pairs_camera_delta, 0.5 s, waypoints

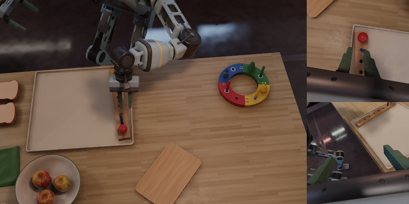R -542 -361 1692, 80 50 32, -29 80 -52, 110. L -111 11 1545, 1 84 54, -100 -1 4, 25. Base. Camera 1464, -2 -54 -84

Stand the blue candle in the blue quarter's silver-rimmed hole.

L: position x=-25 y=+21 z=+15 rotation rx=-0.2 ry=+1.5 rz=+2.3 | base forward=+0 left=+0 turn_left=+0.0
